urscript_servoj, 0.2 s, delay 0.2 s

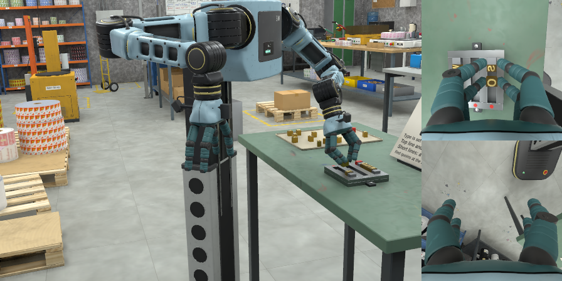R joints 91 147 -102 138 -99 83 82, 151 -482 1070, 0 0 -100, 0 100 0, 112, tips 19 -66 131, 19 66 131, -19 66 131, -19 -66 131. L joints 35 43 -84 127 19 -72 127, 341 50 936, 37 -24 -90, -73 -67 -13, 15, tips 19 16 131, 19 -15 131, -19 -16 131, -19 16 131. Torso joints 856. Base. Camera 627 -1361 1369, -46 85 -25, 88 46 -4
servoj([1.5869, 2.5593, -1.7843, 2.4037, -1.7328, 1.4449, 1.4273]) # right
rq_move(0) # right
set_thumb([0.019, -0.066, 0.131]) # right
set_index([0.019, 0.066, 0.131]) # right
set_middle([-0.019, 0.066, 0.131]) # right
set_ring([-0.019, -0.066, 0.131]) # right
servoj([0.6172, 0.7458, -1.4617, 2.2092, 0.3252, -1.2504, 2.2162]) # left
rq_move(221) # left
set_thumb([0.019, 0.016, 0.131]) # left
set_index([0.019, -0.015, 0.131]) # left
set_middle([-0.019, -0.016, 0.131]) # left
set_ring([-0.019, 0.016, 0.131]) # left
set_torso([0.856])
set_base([0.000, 0.000, 0.0000])

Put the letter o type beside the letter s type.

servoj([0.6169, 0.7527, -1.4606, 2.1962, 0.3379, -1.2245, 2.2018]) # left
set_thumb([0.019, 0.015, 0.131]) # left
set_index([0.019, -0.016, 0.131]) # left
set_middle([-0.019, -0.005, 0.127]) # left
set_ring([-0.019, 0.004, 0.126]) # left
set_base([0.000, 0.000, 0.0001])
